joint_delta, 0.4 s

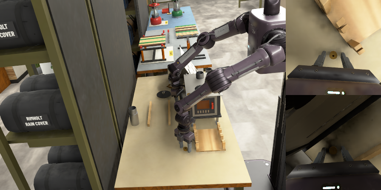R joints 66 24 -129 32 -47 30 -36, 526 -361 15, -12 7 -99, 50 86 0, 50. L joints 72 14 -128 56 -46 6 6, 517 153 17, -1 0 -100, -71 71 1, 50. Torso joints 842. Base. Camera 531 1366 1061, 13 -87 -48, -99 -7 -14

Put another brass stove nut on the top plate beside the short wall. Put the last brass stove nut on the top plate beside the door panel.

R499499499498500503499460 L496498499497503494501460 B500500500
